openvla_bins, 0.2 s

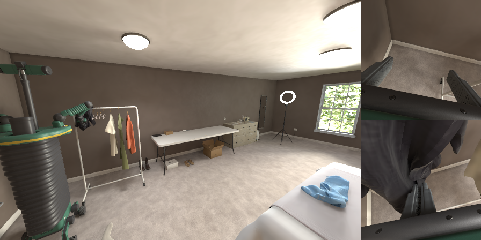R -1508 87 1893, -25 63 73, 92 -8 38, 4. L -1940 320 1605, -32 60 74, 88 -9 46, 109. Base. Camera 916, -2 -99 -17

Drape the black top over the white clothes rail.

127 128 128 128 128 128 9 128 128 128 128 128 128 252 128 128 128
